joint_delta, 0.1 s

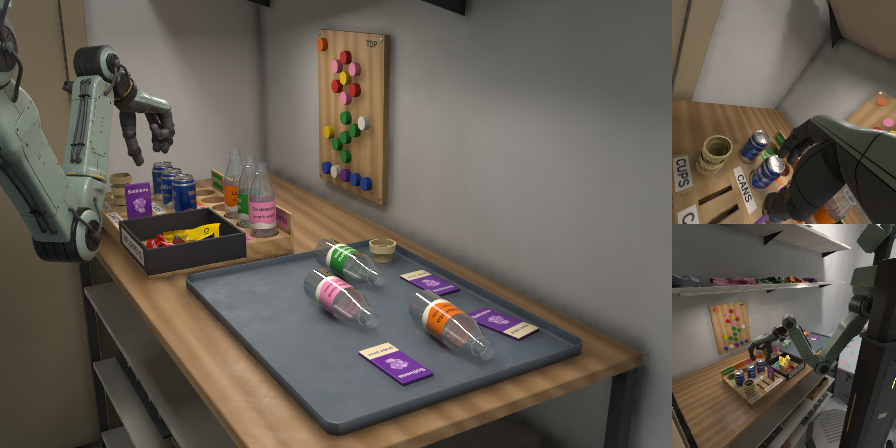R joints -88 27 125 -13 -106 10, 128 570 182, 4 17 -98, 34 92 17, 56, tips 20 18 149, 30 93 150, 8 94 150, -13 48 80. Torso joints 514. Base. Camera 684 -979 523, -9 95 -31, 100 9 0

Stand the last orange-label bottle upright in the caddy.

R560483554533472474493t500504500i500497500m500495500r500500500 B500500500
